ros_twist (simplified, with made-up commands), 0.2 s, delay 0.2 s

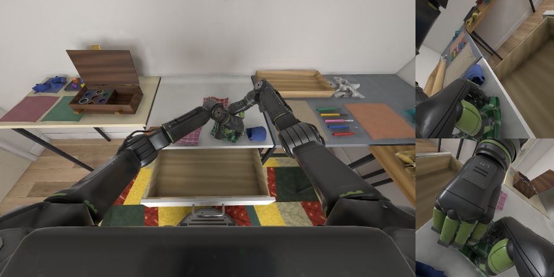R 586 -139 797, -7 0 -100, 0 100 0, 32, tips 15 23 125, 21 70 125, 4 70 125, -12 71 122, -28 73 109. L 505 -127 799, 16 0 -99, -1 100 0, 32, tips 15 -23 124, 21 -70 126, 4 -70 125, -13 -71 122, -28 -73 109. Base. Head 0 55. Camera 96 -1 1362, 57 0 -82, 0 -100 0

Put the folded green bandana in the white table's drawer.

right_twist: {linear: {x: 0.003, y: -0.002, z: 0.034}, angular: {x: 0.00, y: 0.00, z: 0.00}}
right_gripper: {position: 0.032}
right_thumb: {thumb_x: 0.000, thumb_y: 0.000, thumb_z: 0.000}
right_index: {index_x: 0.000, index_y: 0.000, index_z: 0.000}
right_middle: {middle_x: 0.000, middle_y: 0.000, middle_z: 0.000}
right_ring: {ring_x: 0.000, ring_y: 0.000, ring_z: 0.000}
right_little: {little_x: 0.000, little_y: 0.000, little_z: 0.000}
left_twist: {linear: {x: -0.005, y: -0.004, z: 0.038}, angular: {x: 0.00, y: 0.00, z: 0.00}}
left_gripper: {position: 0.032}
left_thumb: {thumb_x: 0.000, thumb_y: 0.000, thumb_z: 0.000}
left_index: {index_x: 0.000, index_y: 0.000, index_z: 0.000}
left_middle: {middle_x: 0.000, middle_y: 0.000, middle_z: 0.000}
left_ring: {ring_x: 0.000, ring_y: 0.000, ring_z: 0.000}
left_little: {little_x: 0.000, little_y: 0.000, little_z: 0.000}
cmd_vel: {linear: {x: 0.000, y: 0.000}, angular: {z: 0.00}}
head: {pan: 0.00, tilt: 0.00}
